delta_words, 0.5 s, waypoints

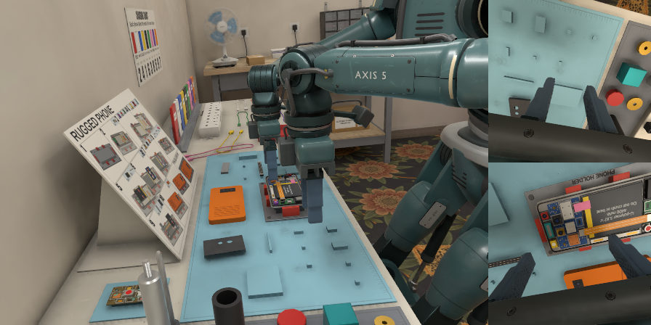R 32 342 870, 0 100 0, 3 0 -100, 99. L 78 284 535, 0 100 0, 3 0 -100, 40. Base. Camera 408, -3 35 94, 100 9 0

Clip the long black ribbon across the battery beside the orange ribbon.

R left 20 down 10 away 123 tipaway 0 open 11 L right 0 B500500500
